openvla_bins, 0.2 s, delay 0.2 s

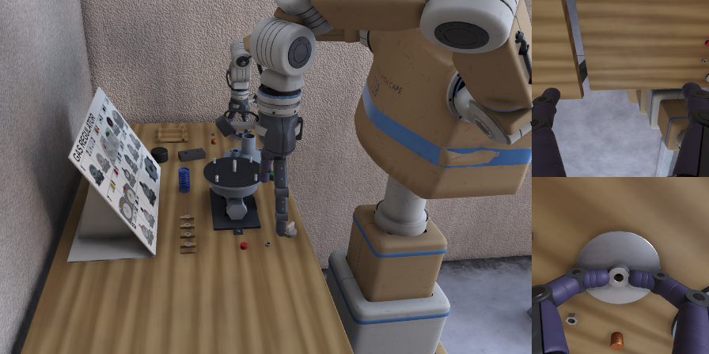R -97 -144 1682, -5 87 49, 63 41 -66, 16, tips 0 -18 129, 0 15 130. L 10 33 736, -5 87 49, -16 -49 85, 126, tips 0 75 146, 0 -74 147. Base. Camera 714, 5 -87 -49

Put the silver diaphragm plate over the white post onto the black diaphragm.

129 112 92 129 119 123 3 128 128 128 128 128 128 128 128 128 128 128 128 255 128 128 128 128 128 128 128 128 128
